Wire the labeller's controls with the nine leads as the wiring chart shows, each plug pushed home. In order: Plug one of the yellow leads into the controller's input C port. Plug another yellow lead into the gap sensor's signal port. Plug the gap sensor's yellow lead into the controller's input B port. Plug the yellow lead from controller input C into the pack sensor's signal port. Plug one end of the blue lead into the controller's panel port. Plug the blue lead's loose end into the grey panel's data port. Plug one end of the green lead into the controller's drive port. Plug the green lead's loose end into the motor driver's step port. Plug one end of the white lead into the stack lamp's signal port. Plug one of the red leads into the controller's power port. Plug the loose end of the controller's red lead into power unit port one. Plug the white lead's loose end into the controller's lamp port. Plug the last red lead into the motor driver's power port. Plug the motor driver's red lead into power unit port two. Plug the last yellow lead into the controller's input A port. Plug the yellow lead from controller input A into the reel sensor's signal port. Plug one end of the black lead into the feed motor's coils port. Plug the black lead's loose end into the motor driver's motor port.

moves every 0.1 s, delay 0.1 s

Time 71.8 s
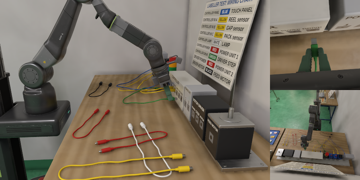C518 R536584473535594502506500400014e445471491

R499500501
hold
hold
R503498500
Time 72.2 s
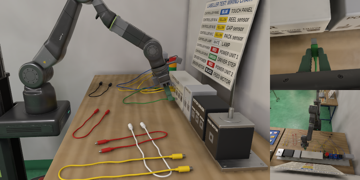C518 R536584473535594502506500400014e445471492

R506498500
R508499500
R509499500
R509499500
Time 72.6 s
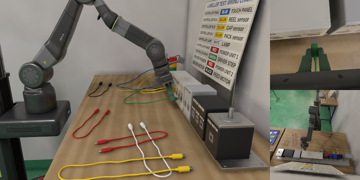C518 R539584473535594502506500400014e447472492

R509499501
R509499501
R510498501
R510498501
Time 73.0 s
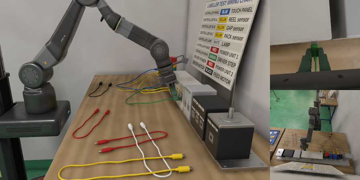C518 R542584473534594502506500400014e449474492

R511499501
hold
hold
R502499500
